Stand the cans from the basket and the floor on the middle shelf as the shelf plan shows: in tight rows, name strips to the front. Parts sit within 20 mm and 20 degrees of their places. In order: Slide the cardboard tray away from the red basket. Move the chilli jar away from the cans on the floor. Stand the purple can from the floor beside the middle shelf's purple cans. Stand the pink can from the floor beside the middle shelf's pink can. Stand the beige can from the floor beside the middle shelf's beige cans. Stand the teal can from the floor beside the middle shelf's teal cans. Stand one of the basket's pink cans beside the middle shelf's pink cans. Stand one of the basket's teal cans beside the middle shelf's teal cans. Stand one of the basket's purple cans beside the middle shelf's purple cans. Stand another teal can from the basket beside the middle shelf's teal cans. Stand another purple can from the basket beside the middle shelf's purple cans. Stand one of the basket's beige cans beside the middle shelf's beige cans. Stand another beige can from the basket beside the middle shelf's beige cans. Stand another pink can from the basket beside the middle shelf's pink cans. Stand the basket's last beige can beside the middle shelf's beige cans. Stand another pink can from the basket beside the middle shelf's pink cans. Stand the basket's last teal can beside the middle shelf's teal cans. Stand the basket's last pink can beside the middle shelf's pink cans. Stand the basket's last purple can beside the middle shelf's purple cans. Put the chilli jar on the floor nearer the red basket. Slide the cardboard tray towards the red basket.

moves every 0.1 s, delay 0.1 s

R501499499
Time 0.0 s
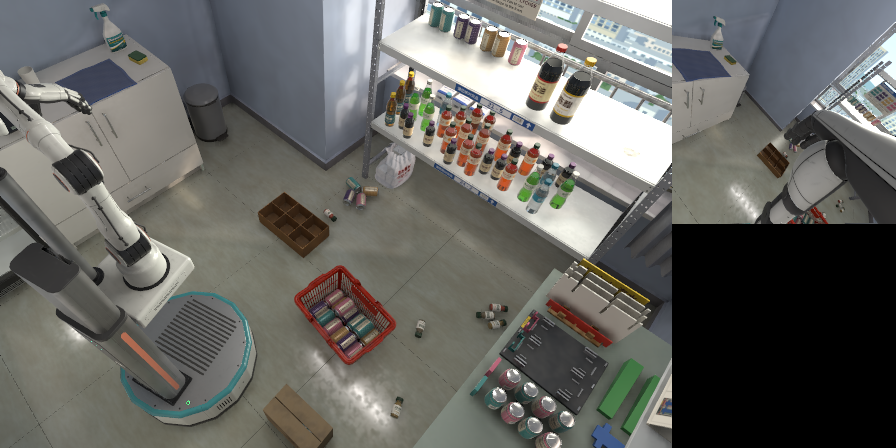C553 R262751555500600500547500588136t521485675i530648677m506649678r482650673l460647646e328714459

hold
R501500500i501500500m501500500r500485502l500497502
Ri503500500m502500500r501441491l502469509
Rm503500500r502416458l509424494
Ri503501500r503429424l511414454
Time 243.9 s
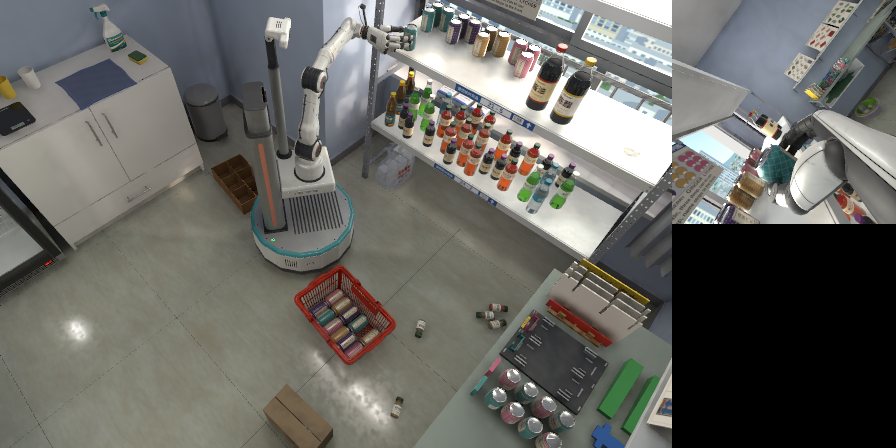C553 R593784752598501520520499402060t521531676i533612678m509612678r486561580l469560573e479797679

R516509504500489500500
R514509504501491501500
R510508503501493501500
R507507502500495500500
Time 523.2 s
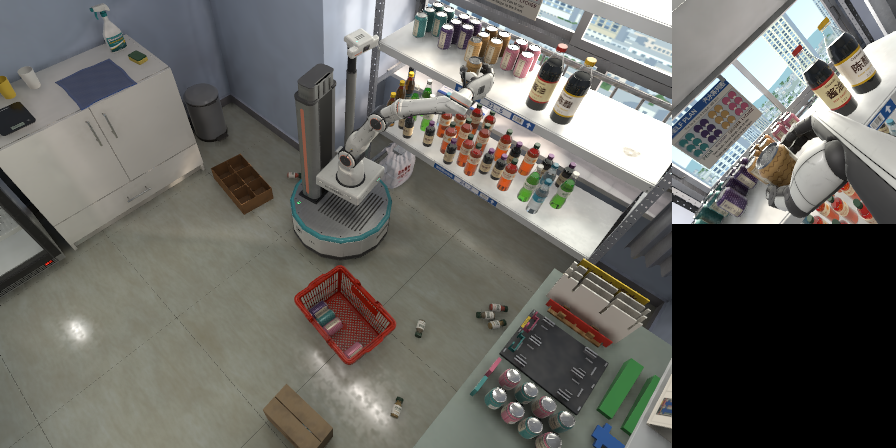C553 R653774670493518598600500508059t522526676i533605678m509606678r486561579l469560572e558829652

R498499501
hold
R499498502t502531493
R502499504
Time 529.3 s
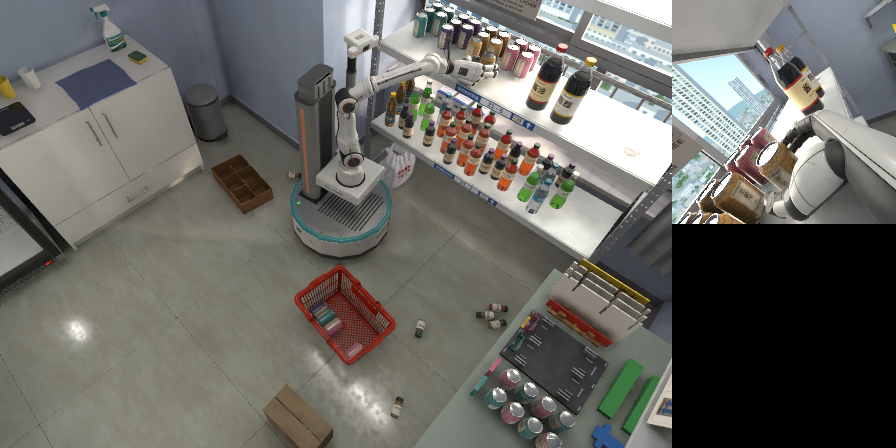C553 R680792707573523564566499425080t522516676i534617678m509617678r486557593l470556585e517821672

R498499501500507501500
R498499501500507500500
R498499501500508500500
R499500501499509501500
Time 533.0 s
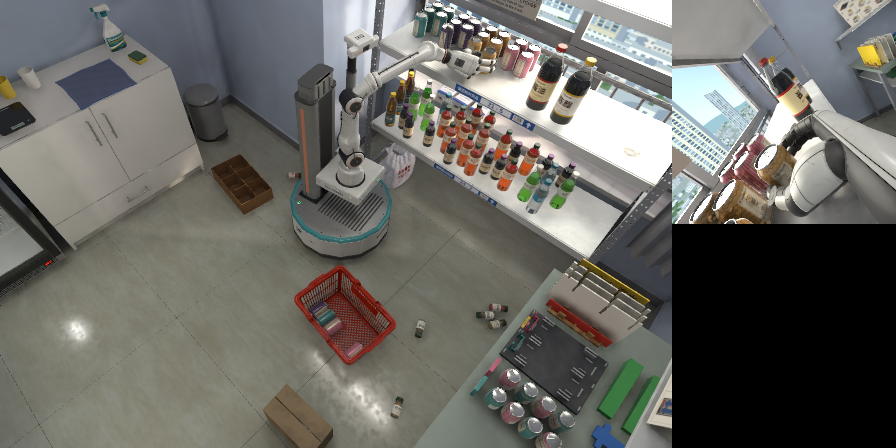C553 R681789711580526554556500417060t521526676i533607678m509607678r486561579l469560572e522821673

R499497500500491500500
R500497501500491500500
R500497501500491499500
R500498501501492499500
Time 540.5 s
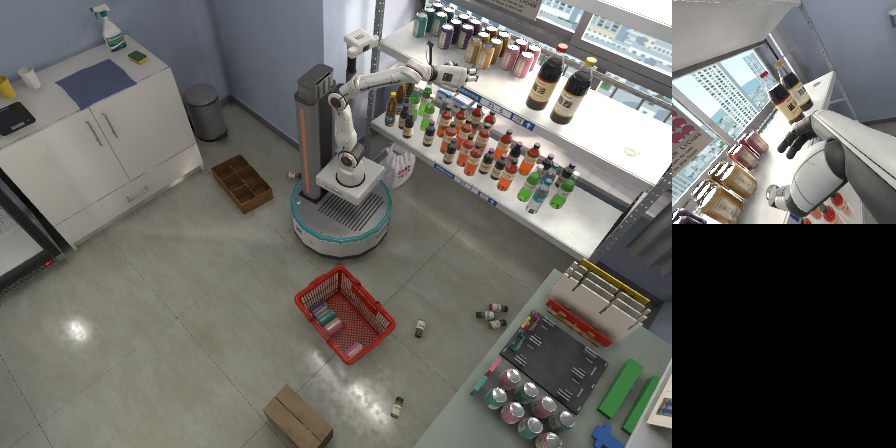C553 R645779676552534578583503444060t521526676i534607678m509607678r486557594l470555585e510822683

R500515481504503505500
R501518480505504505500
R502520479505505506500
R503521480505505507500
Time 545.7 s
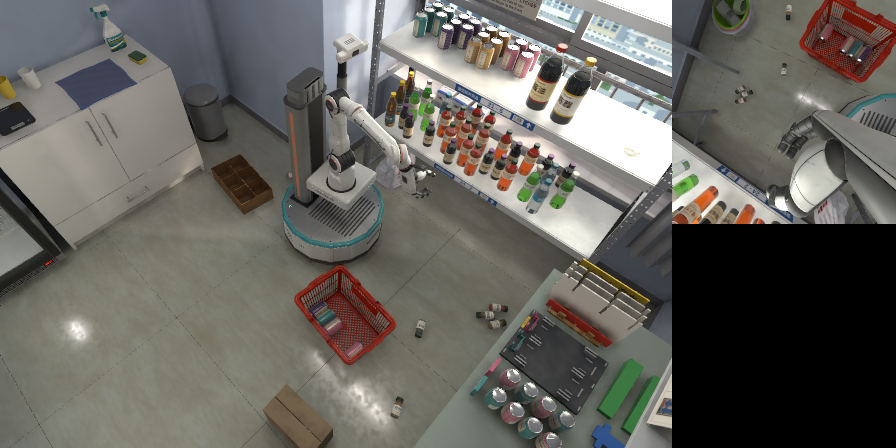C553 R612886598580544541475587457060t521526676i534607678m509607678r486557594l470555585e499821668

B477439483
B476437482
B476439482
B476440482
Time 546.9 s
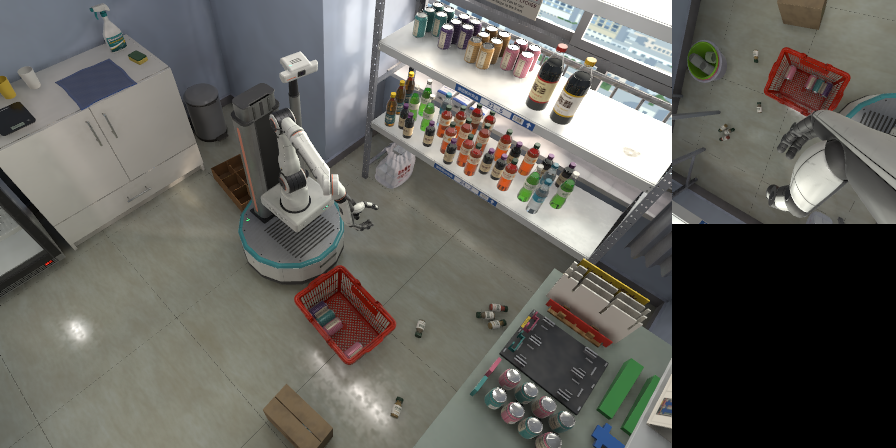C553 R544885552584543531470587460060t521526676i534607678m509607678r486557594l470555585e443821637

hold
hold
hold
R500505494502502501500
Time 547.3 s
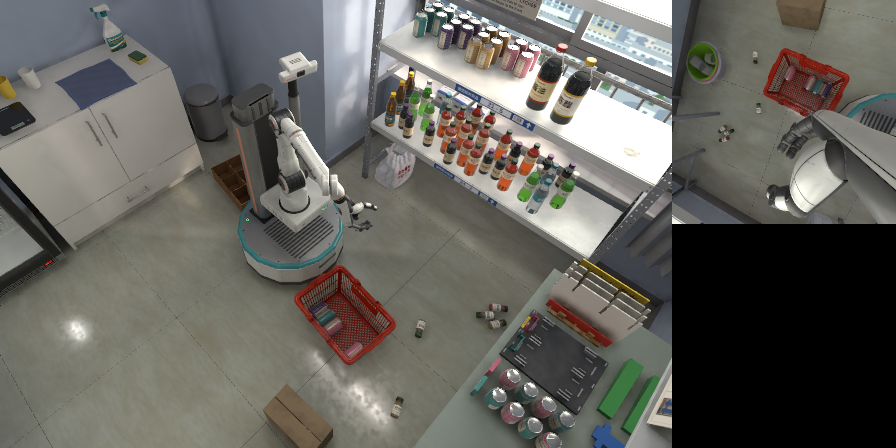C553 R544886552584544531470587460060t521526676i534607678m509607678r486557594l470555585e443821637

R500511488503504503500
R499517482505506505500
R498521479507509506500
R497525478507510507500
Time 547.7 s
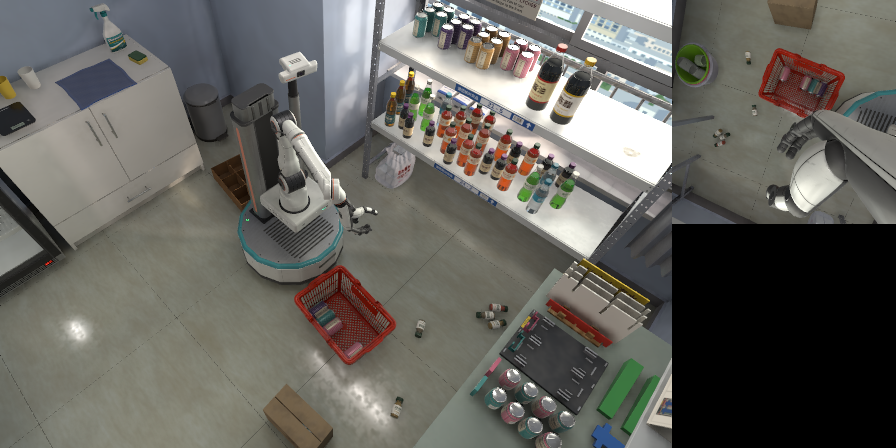C553 R544891546584547528462587468060t521526676i534607678m509607678r486557594l470555585e448821629

R496525478507509508500
R495527478507510508500
R495527479506510507500
R494528481506510508500
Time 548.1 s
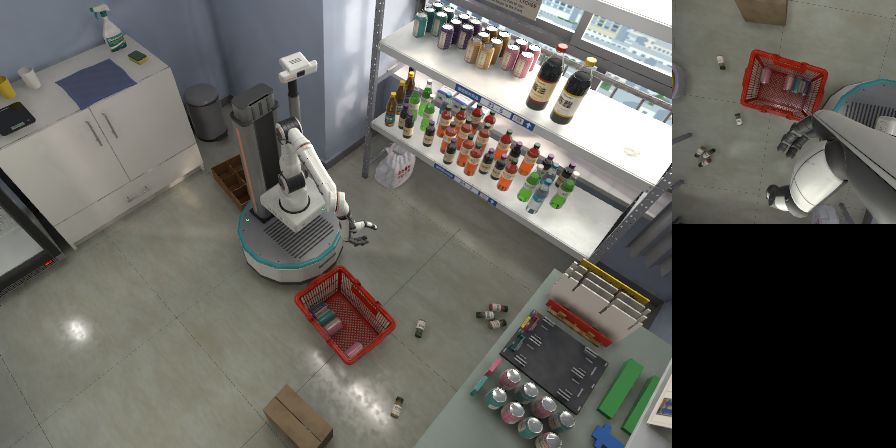C553 R542904535582553521449585485060t521526676i534607678m509607678r486557594l470555585e455821618

R492528481506510508500
R491528481506511508500
R490529482506511509500
R490529484505510509500
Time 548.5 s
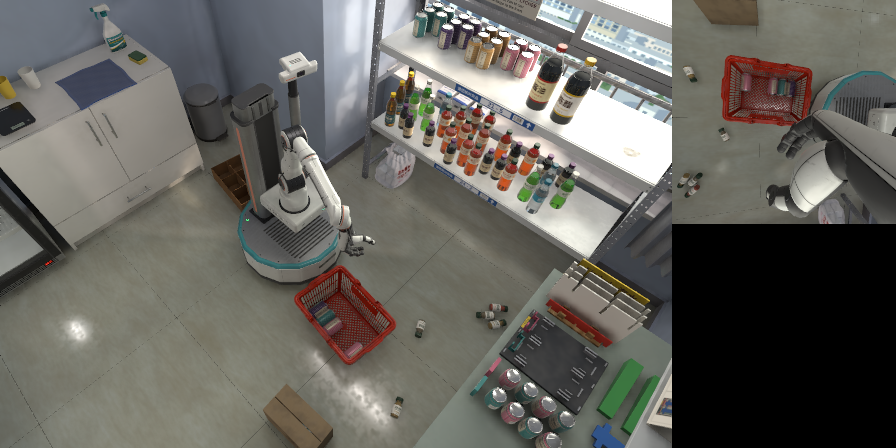C553 R538917527578561514438578502060t521526676i534607678m509607678r486557594l470555585e461824607

R489530485505511509500
R488530485505511509500
R488530485504510509500
R487530486504510509500
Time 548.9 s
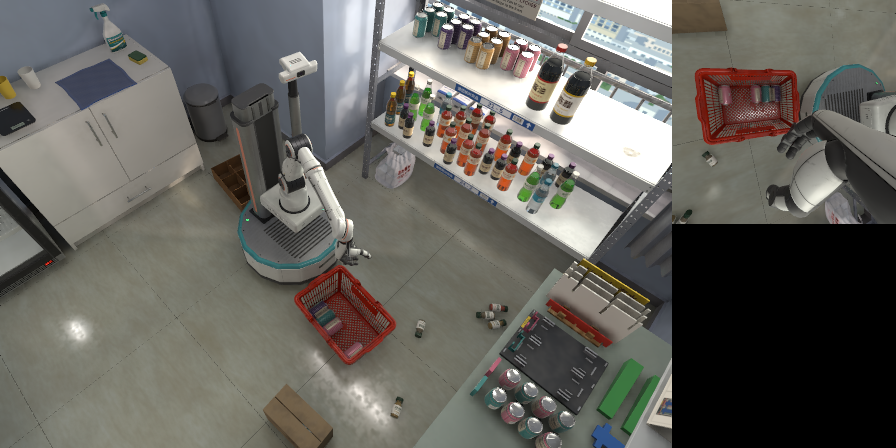C553 R533931519570571508429568519060t521526676i534607678m509607678r486557594l470555585e466828597

R487530487504510509500
R485531488504511510500
R485531488504511510500
R485531489503510509500
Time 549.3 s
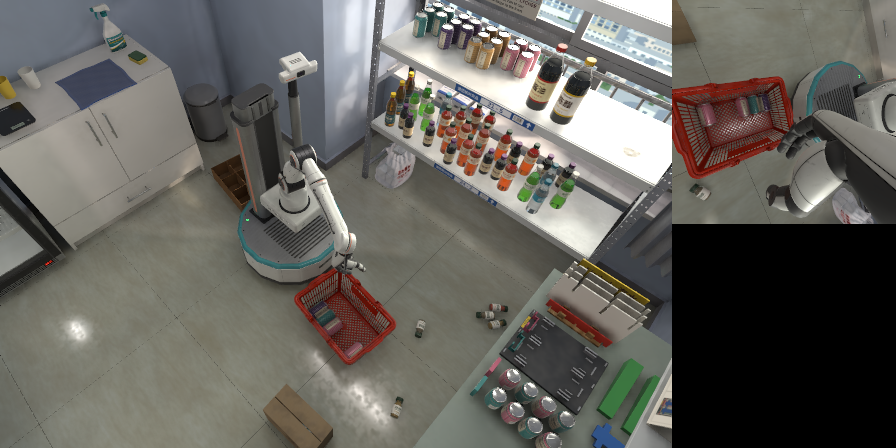C553 R526945513560580503425556535060t521526676i534607678m509607678r486557594l470555585e471834587

R484532489502510510500
R483531490502510510500
R483531491502510510500
R483532492502509509500
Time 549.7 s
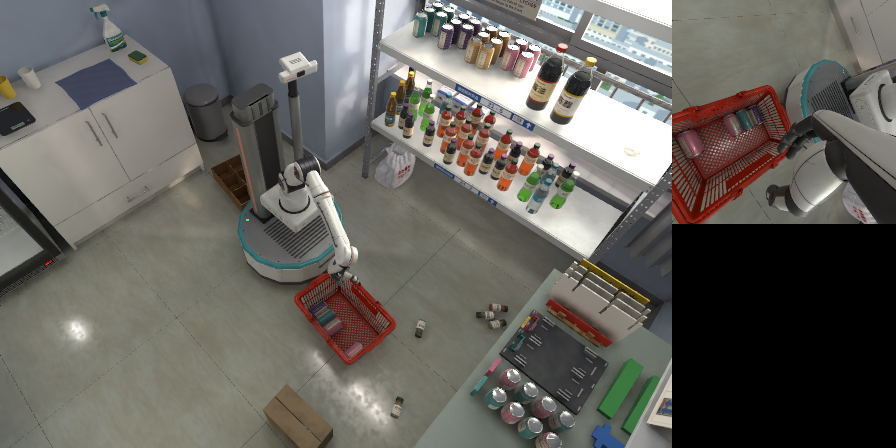C553 R519960508548588499424542549060t521526676i534607678m509607678r486557594l470555585e475841577

R483533492502509510500
R483533492501509510500
R482533493501508509500
R482534493501508509500
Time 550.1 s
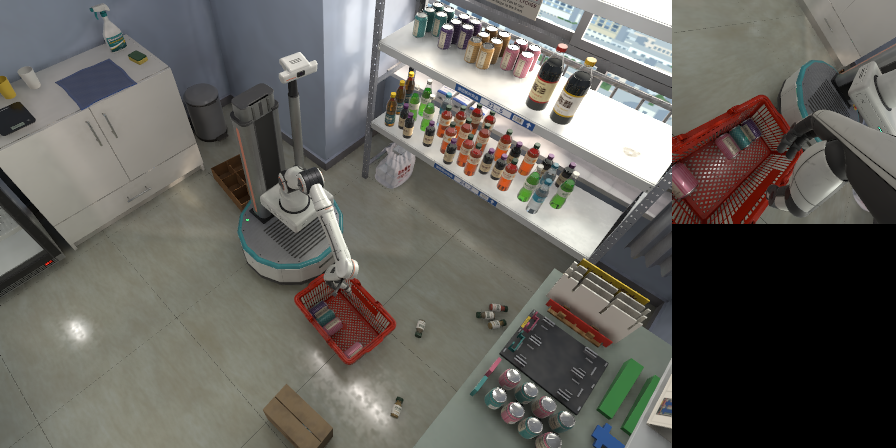C553 R510975504534594496426529561060t521526676i534607678m509607678r486557594l470555585e478851568

R483535494501508509500
R483537495500508509500
R483538495500507509500
R484538495500506508500
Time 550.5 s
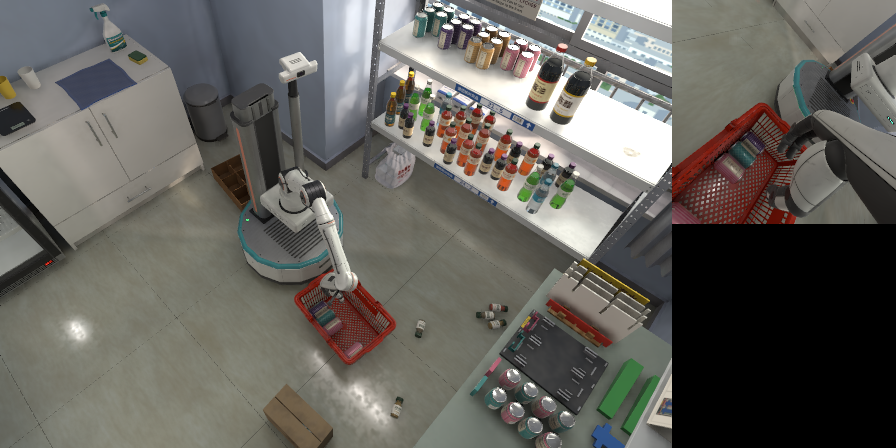C553 R502992501520598495431518570060t521526676i534607678m509607678r486557594l470555585e481863559

R485539496499506507500
R485541496499505507500
R487543496499504505500
R489544497499503504500
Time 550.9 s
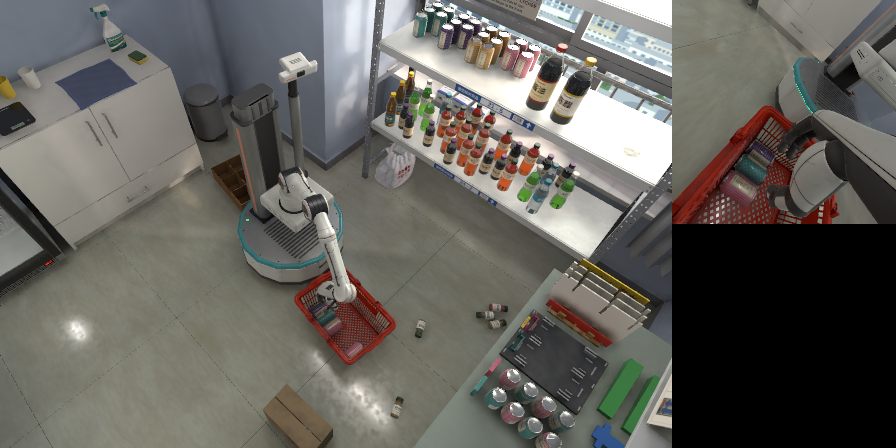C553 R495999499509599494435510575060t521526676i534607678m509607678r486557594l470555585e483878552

R491545498
R494544498499500501500
R496540498499500500500
R497532498
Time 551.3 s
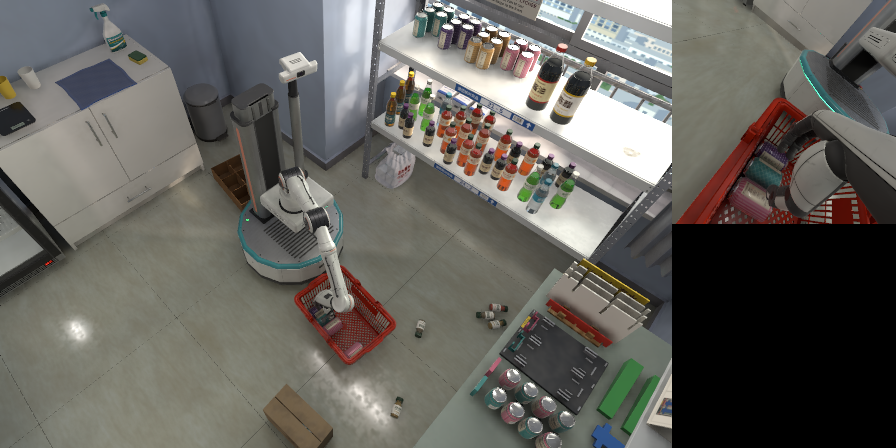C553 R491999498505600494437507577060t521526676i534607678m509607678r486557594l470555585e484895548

R498521499
R499510499
hold
hold
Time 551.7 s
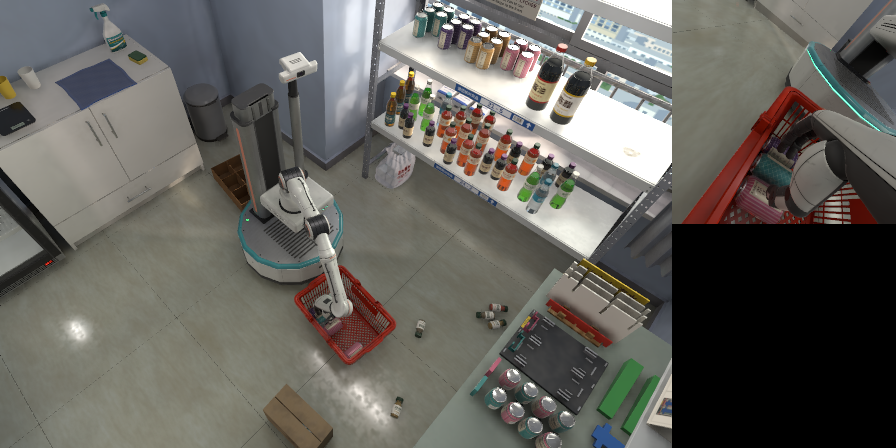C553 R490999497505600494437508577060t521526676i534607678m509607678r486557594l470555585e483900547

hold
R496506505
R492514509500499500500
R489521511
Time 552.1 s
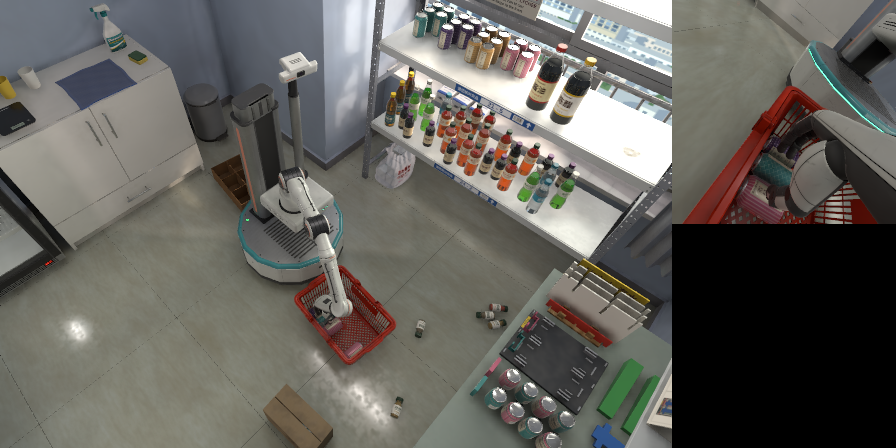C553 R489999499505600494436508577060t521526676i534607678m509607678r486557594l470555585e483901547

R489523510
R491525508500499500500
R496523503
R499520500
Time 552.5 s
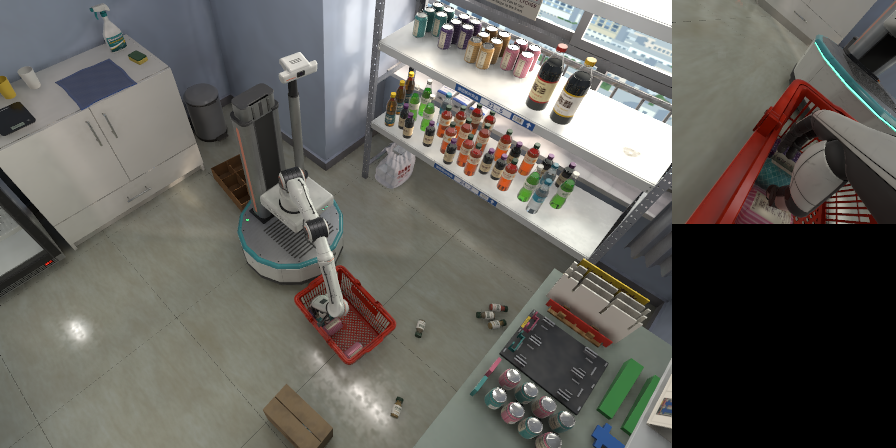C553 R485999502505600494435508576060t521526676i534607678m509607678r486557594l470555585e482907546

R500518499
R502516497
R505512495
R506510494
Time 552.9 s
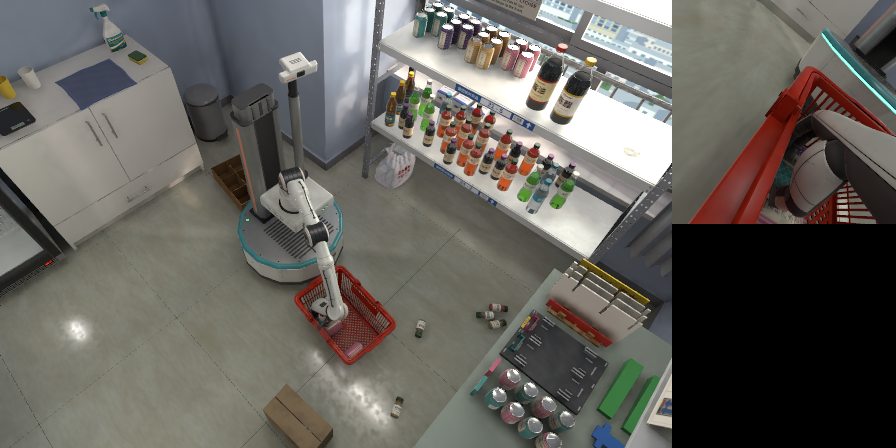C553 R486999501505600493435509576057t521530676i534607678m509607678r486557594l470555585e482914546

R506512495t501493502
R506514495t501490502
R506517495t501487503m500495500
R505520495t501484503i500499500m500493500
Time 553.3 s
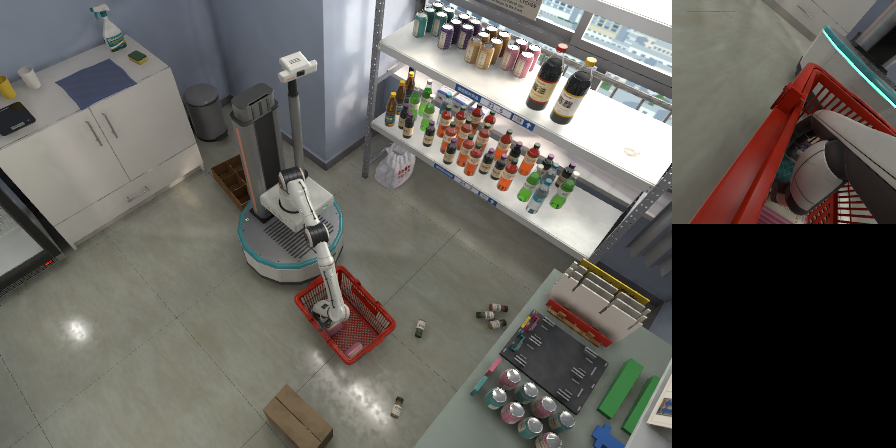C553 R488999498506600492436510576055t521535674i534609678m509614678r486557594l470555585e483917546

R504523498t501493503i499500500m500498500
R503526500t501501501i500498500m500497499r500500499
R500526504t502519499i500498500m500498499r500500497l501500498
R497521508505500503500l501501497
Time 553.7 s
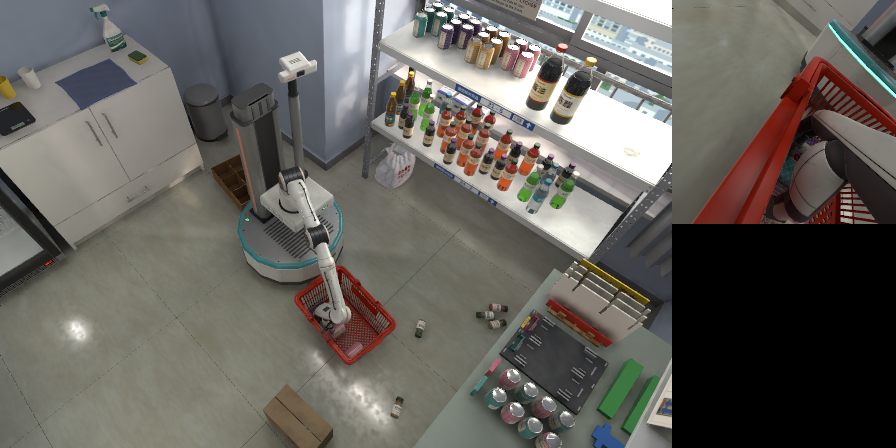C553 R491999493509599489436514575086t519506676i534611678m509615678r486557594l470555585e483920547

R498520510r500501497
R502520515r500501498l500501498
R508520520
R515520526r500500499
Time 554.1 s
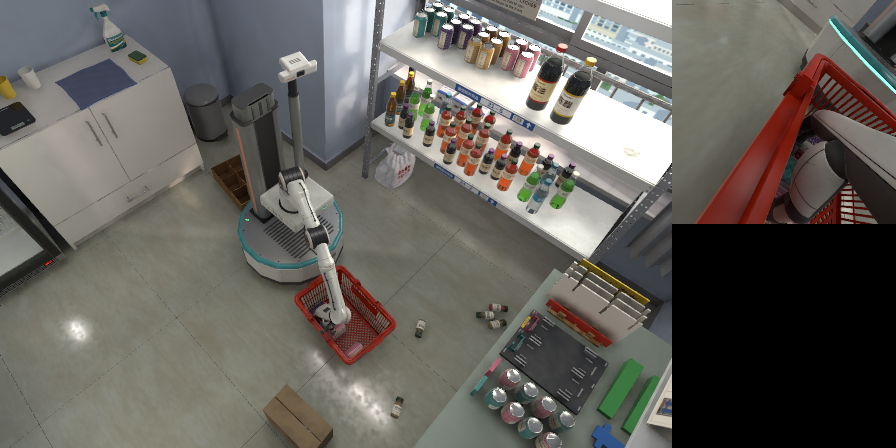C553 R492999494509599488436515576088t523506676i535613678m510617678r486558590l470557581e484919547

R519520530r500500499
R521519532
R521519532
R522519532
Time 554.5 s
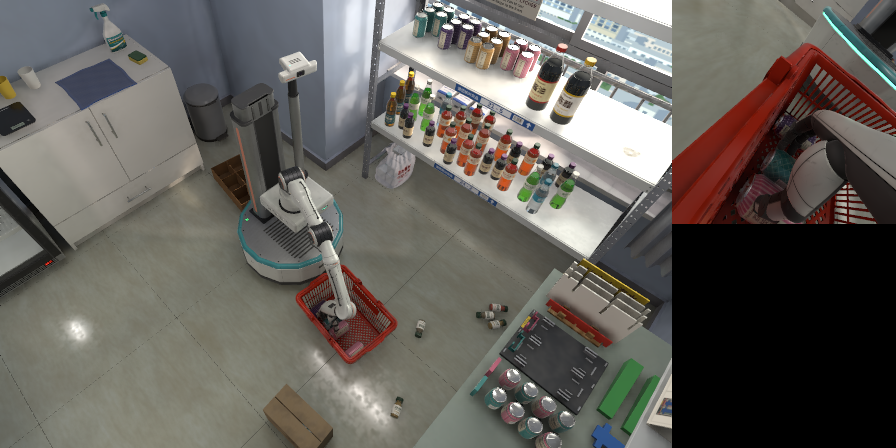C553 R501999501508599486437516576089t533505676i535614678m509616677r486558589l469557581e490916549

R521519532
R520519531
R519519530
R515519526
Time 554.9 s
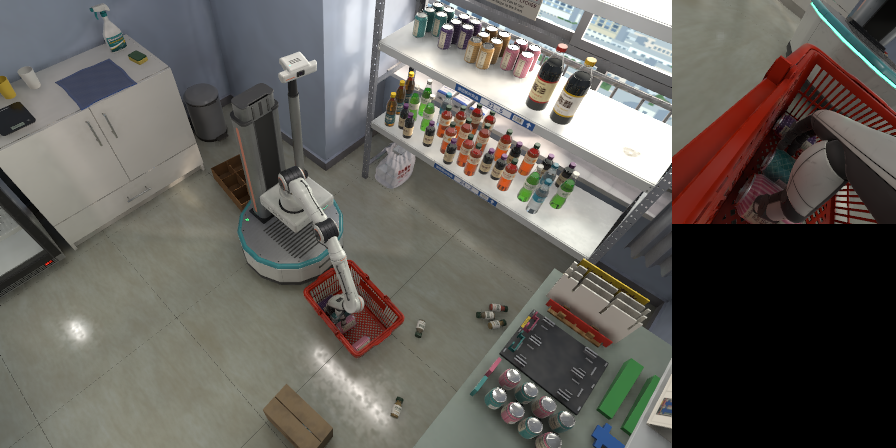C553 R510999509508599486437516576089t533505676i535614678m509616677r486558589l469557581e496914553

R510519522t494527500
R504518517t493523500i498496500m500497500r500500501l501499501
Rt492514501i498501500m500501501r500500503l500499502
R498517511t487510501i499505500m500504501l501499503
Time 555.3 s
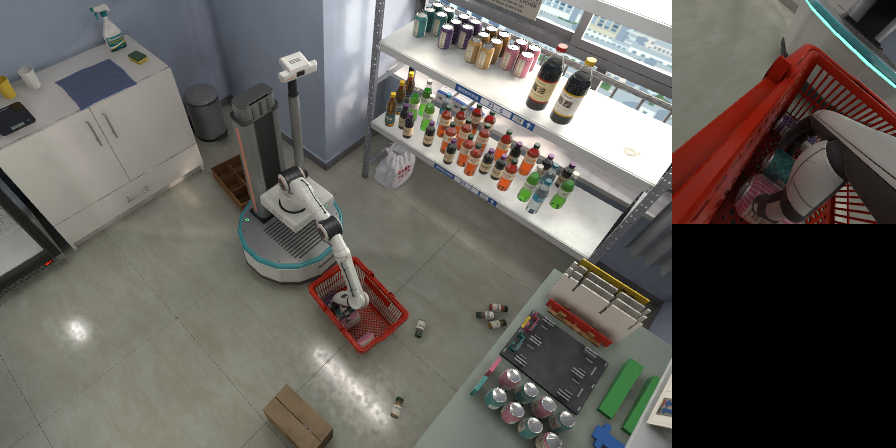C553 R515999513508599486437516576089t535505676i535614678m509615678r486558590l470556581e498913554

R498515510i499505500r500500503l500500503
R497512510t484513501i499504500m499503500
R497507510t482516501
R497500510t480519501i500501500
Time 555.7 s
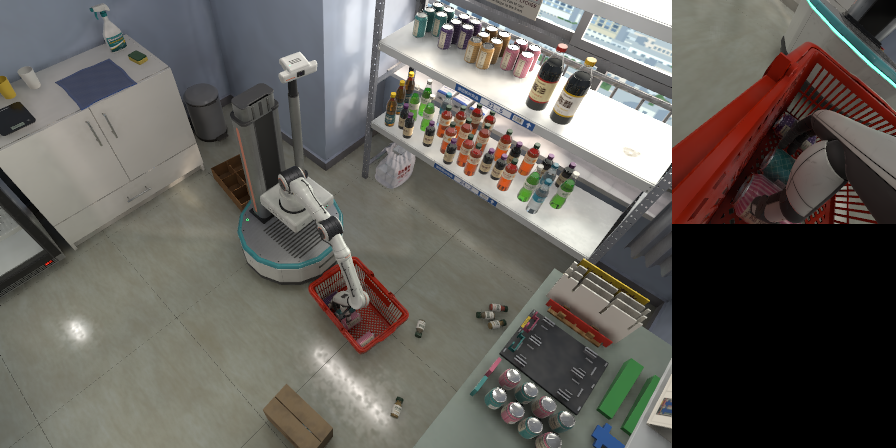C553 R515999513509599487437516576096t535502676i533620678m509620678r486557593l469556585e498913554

R498494509509497502500t483520500i500499500
R500489507511497498500t486517499m500499500
R502486505511498494500t493510499i500499500
R504486504511498492500t502498500
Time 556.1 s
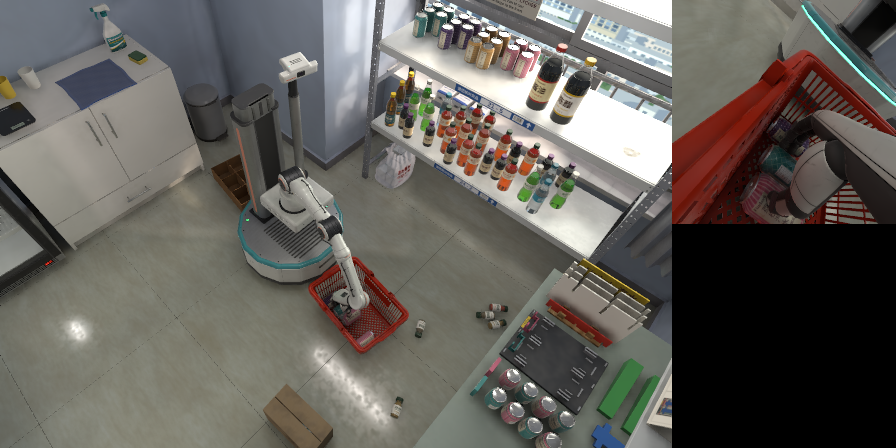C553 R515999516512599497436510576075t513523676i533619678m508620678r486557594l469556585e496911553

R504488504511499491500t508491501
R503492502508499493500
R502495501505499496500t505494500
R501498501503500498500
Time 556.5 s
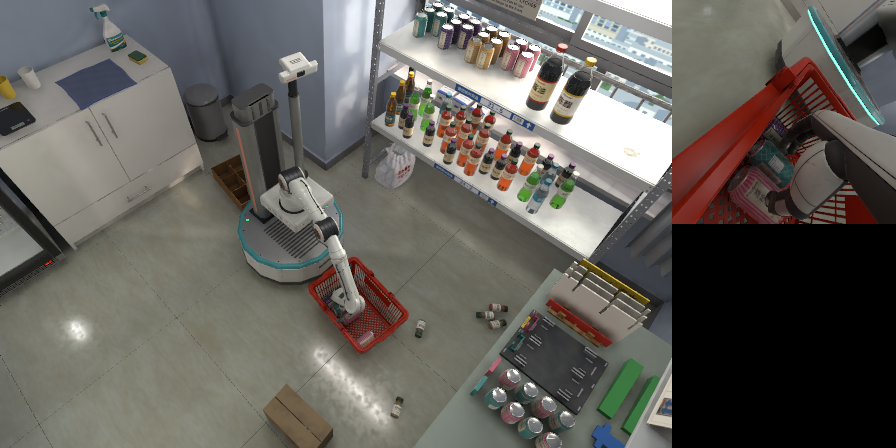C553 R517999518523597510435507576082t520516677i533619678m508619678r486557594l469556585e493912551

R499500501501500499500
hold
R500499500
Rt500503500i500498500m500497500
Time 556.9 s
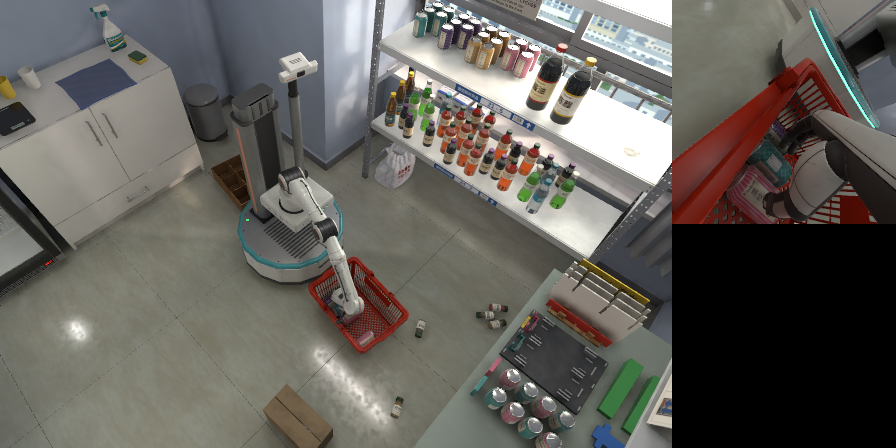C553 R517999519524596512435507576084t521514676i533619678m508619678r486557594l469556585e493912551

R500498499499499500500t500504500i500499500m500498499
R499496499499497500500t500511500i500495500m500495499r500500497l501500497
R498494497499496500500t500501500i500499500m501499500r500499500l501500500
R497493496498495500500t500498500i500499500r500500501
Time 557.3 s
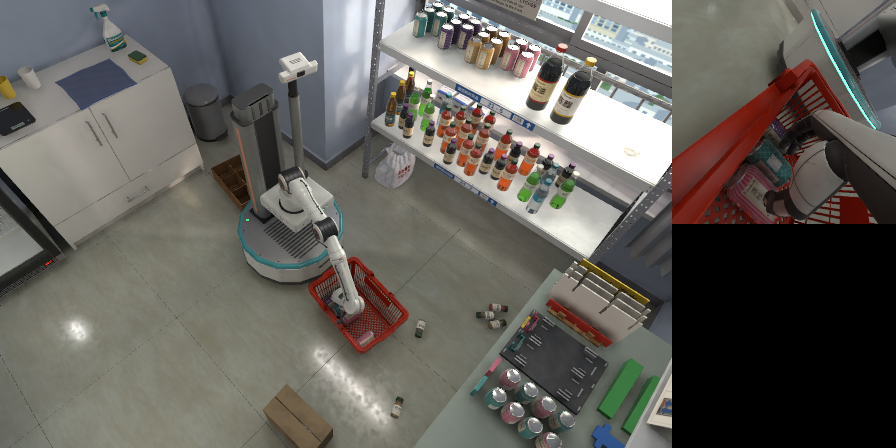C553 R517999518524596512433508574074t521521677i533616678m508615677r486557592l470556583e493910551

R497492496498494500500r500500502
R498492497499494500500
R498492496499494501500
R497492496498494501500
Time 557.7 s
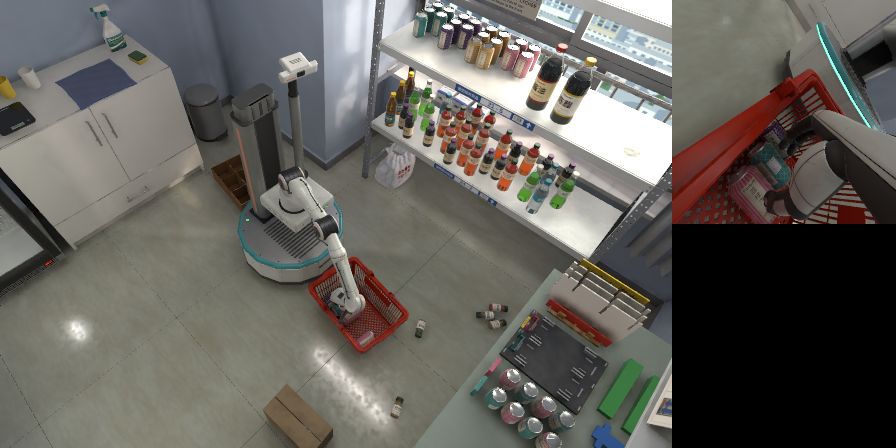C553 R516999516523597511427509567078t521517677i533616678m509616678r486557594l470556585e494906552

R498491496498494500500
R498491496498494500500
R498491497498494501500
R499491497499494501500
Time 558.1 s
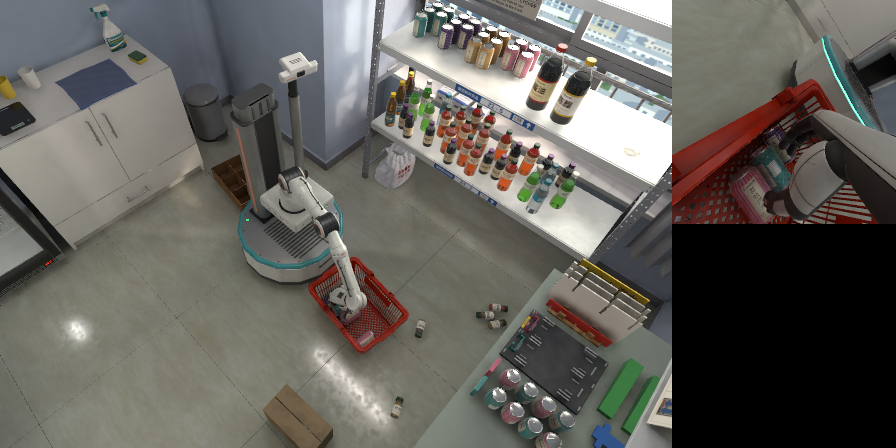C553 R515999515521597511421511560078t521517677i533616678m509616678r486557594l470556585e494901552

R499491496499494500500
R498492497499495500500
R498491496498494501500
R498491496498494501500
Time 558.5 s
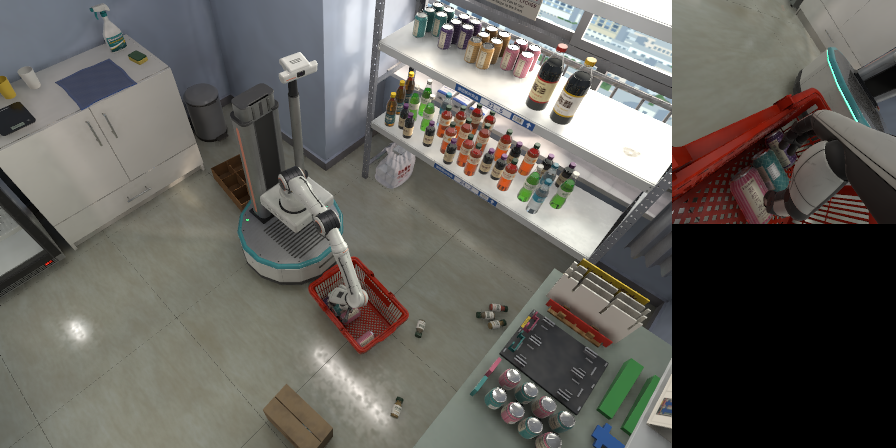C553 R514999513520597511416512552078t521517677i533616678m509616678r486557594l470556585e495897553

R498491497499494500500
R498491496499494500500
R498491497498494501500
R498491497498494501500
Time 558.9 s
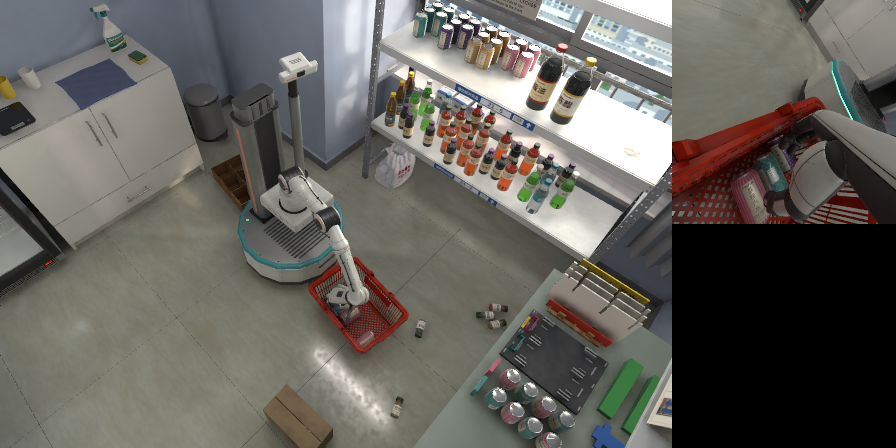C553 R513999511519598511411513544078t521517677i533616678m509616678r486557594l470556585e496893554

R499490497499494500500
R499491497499494500500
R499490497499494501500
R499491497499494501500
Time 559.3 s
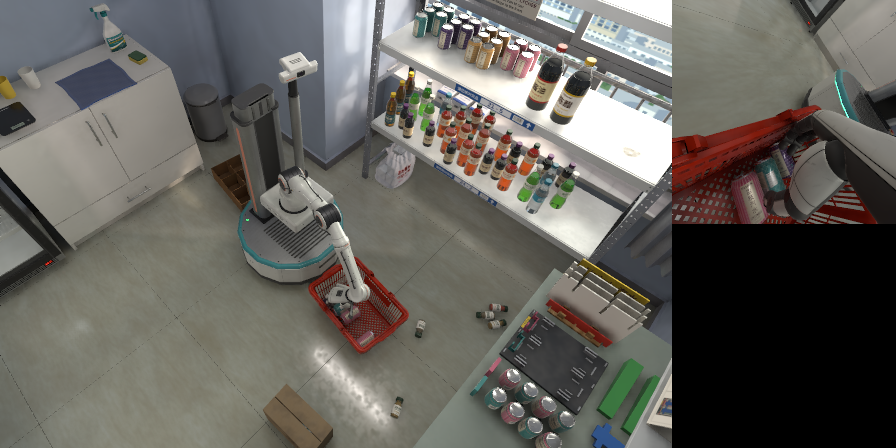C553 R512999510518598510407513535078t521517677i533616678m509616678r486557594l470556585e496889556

R499491497499494501500
R499490497499494501500
R499490497499494500500
R498491497499494500500
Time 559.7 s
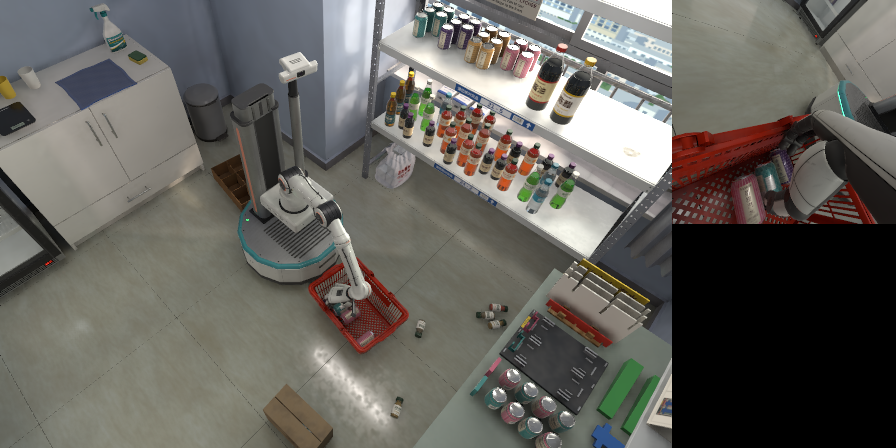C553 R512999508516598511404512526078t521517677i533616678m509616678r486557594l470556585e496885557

R498491497498494501500
R498491498499494501500i501501500
R499493498499495500500i502502500
R499495497499497500500i502503500
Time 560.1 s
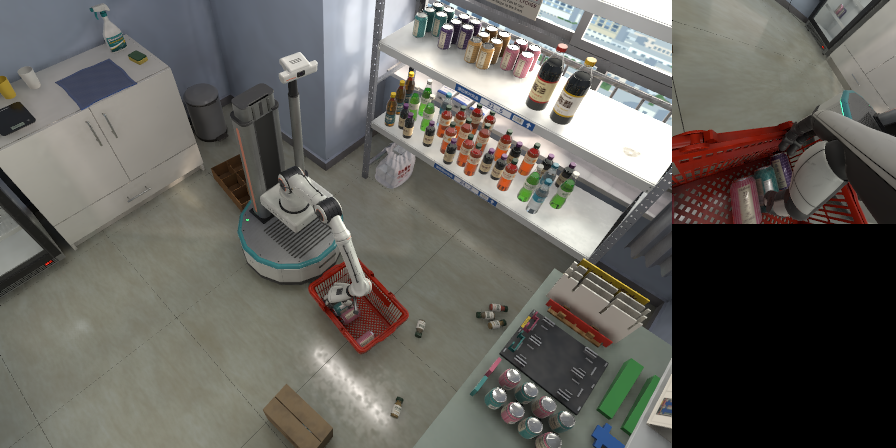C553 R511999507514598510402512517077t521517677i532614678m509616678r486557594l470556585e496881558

hold
Ri502504500
hold
hold
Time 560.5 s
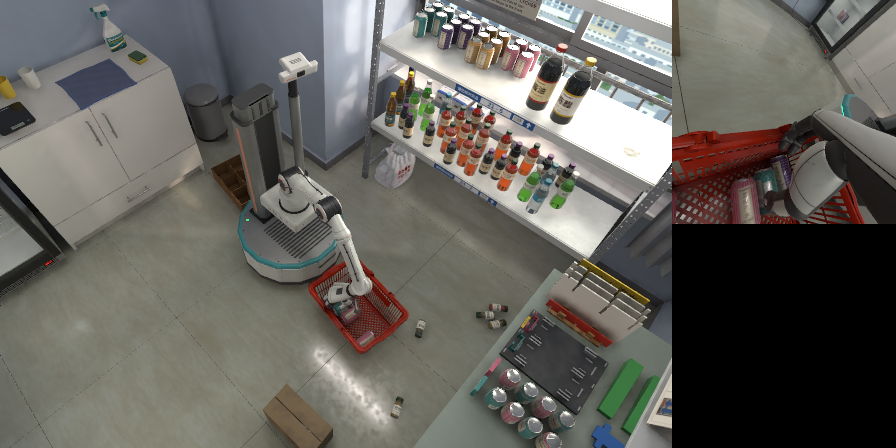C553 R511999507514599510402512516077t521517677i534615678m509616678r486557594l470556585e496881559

R500498500i501504500
R499492500e500493500
R499485500e500485500
R500478500e500479500
R500473500i499498500e500476501
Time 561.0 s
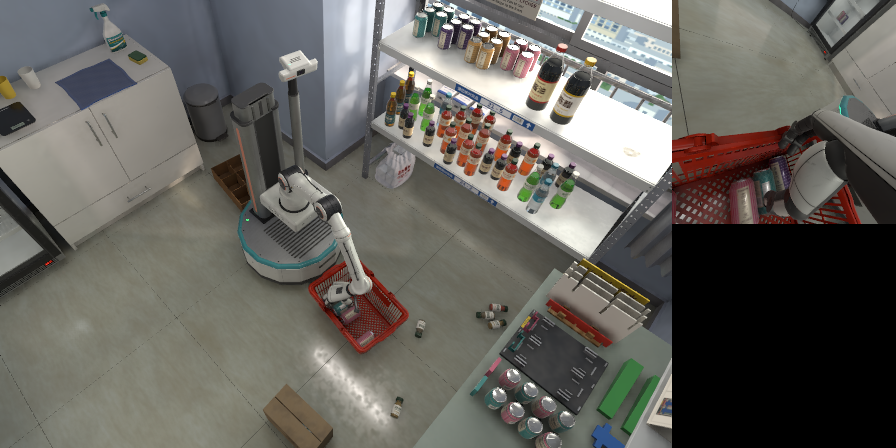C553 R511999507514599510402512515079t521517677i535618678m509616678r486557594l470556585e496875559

R500474500e500477501
R500479500e500481500
R500482501e501483500
R500481501e501483500
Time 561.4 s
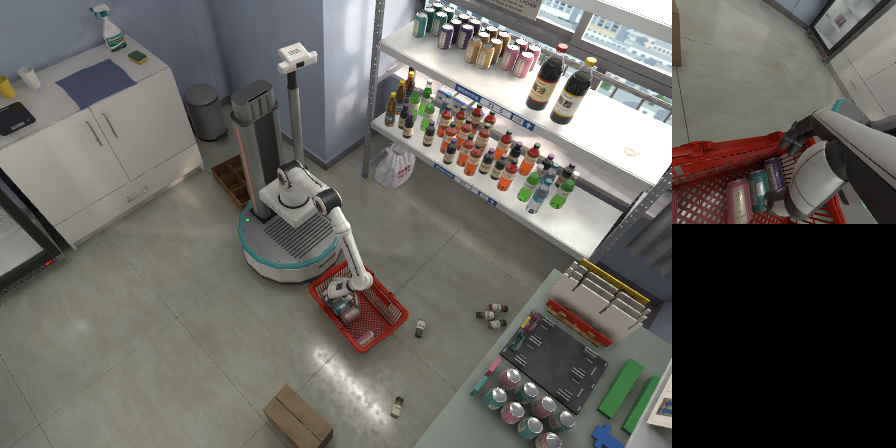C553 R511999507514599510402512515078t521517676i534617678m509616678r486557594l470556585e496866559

R500482500e500483500
R500482500e500484499
R500482500e500483499
R500484500e501485499
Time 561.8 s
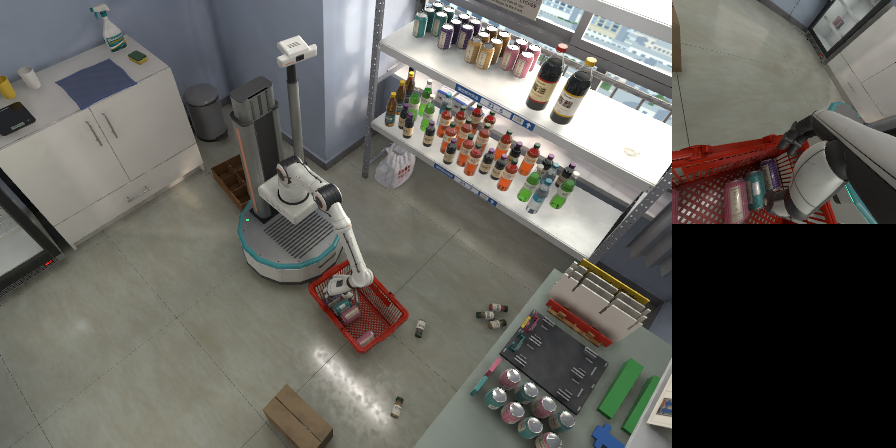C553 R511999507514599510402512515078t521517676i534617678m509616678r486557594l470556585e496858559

R500490500e501489498
hold
R499499501
R499499501
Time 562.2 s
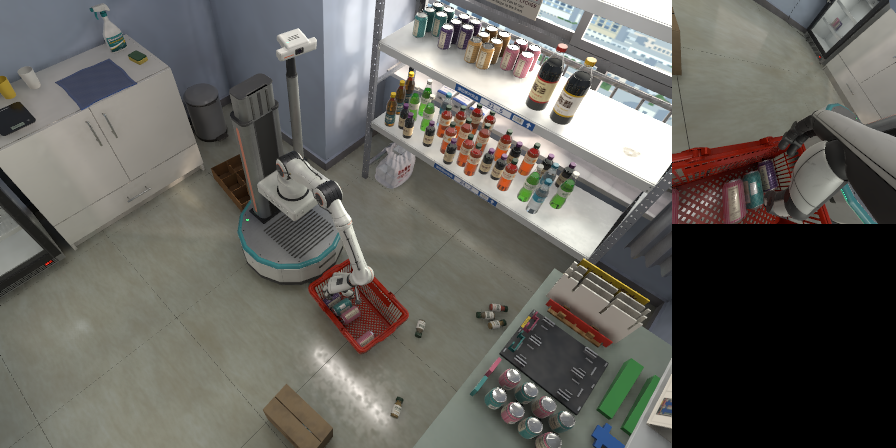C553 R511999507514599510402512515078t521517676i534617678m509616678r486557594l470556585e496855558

hold
hold
B500502498
B502511490
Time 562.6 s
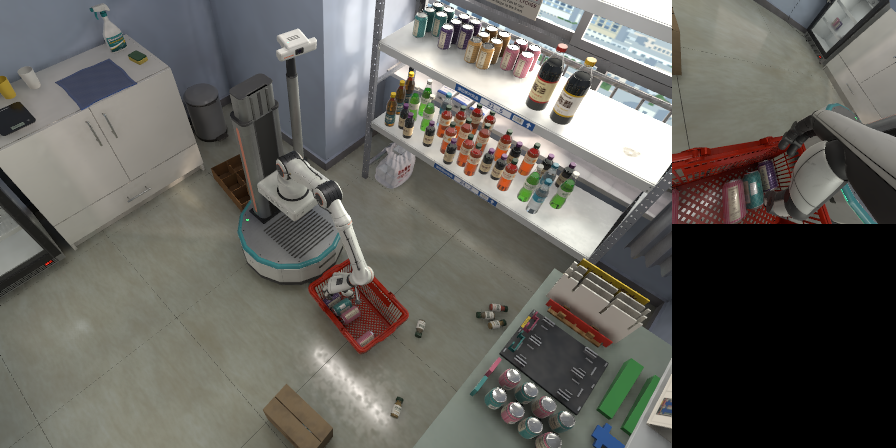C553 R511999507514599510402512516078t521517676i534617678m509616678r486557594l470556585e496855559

B505523478
B508535466
B511545457
B513553449
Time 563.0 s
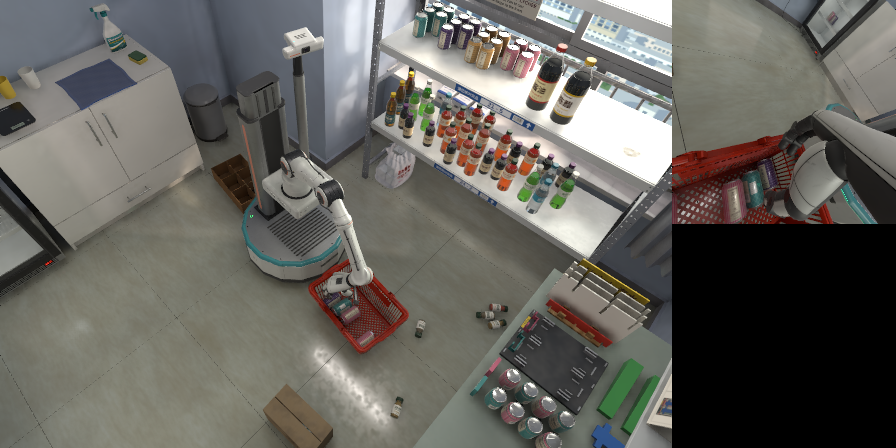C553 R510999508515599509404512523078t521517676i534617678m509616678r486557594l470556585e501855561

B514557445
B515560441
B515560442
B514556446
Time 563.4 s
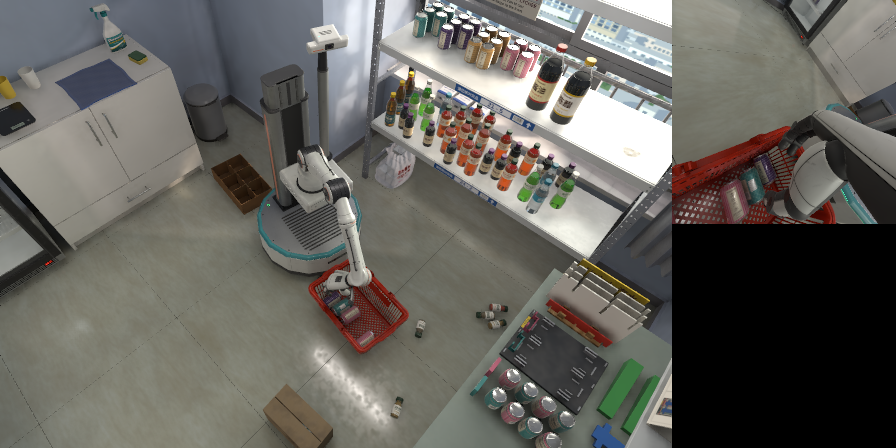C553 R510998510516599506409512539078t521517676i534617678m509616678r486557594l470556585e510855564

B512550451
B509540460
B507530470
B504519482
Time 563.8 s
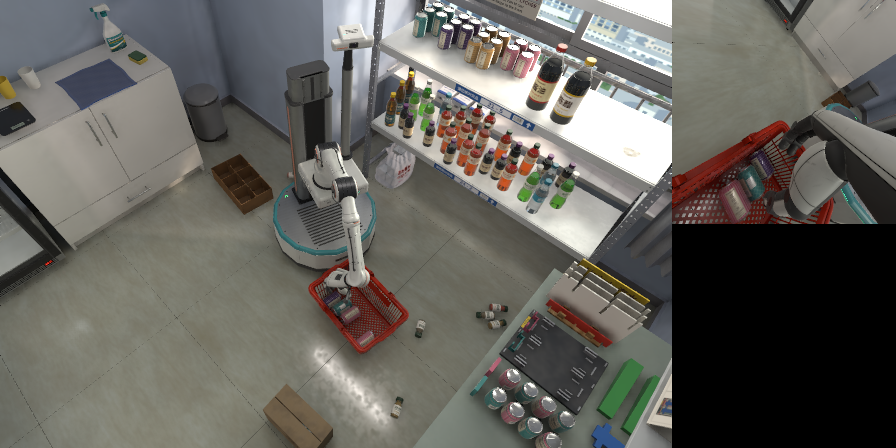C553 R510998512516599504415512552078t521517676i534617678m509616678r486557594l470556585e516855566

hold
B500501498
B500501499
B501503498
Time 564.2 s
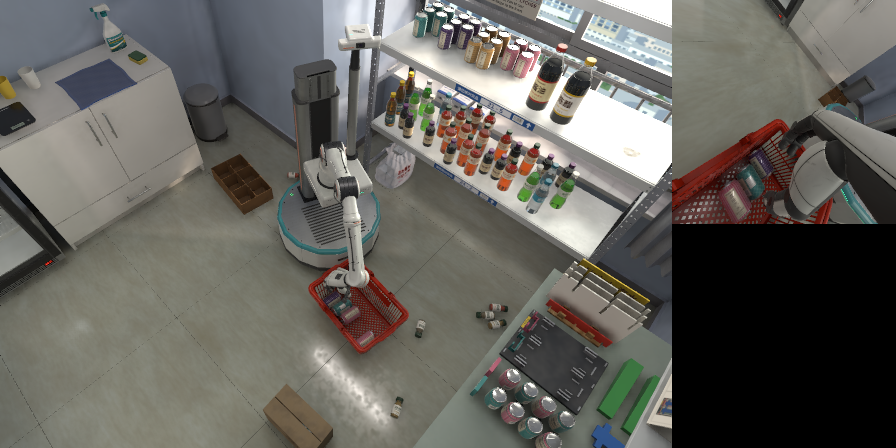C553 R509998513517599503416512554078t521517676i534617678m509616678r486557594l470556585e517855566

B501504497
B501504496
B501505495
B501506494
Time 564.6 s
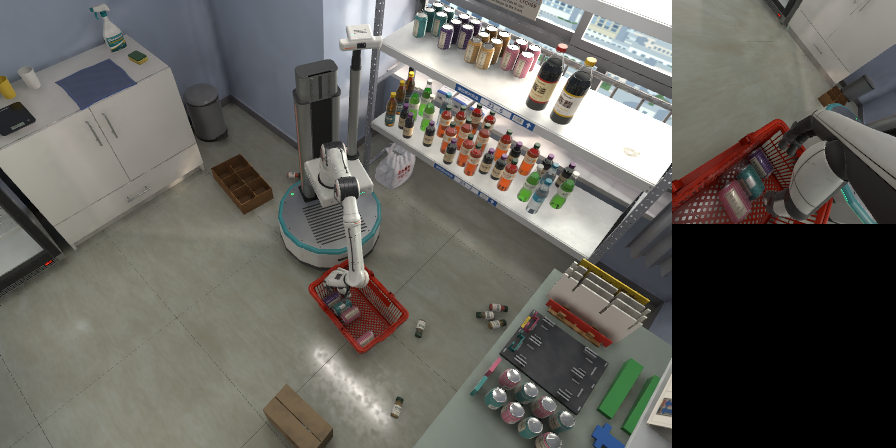C553 R510998513517599503417512554078t521517676i534617678m509616678r486557594l470556585e517855566

B501507493
B502508492
B502509492
B502509491
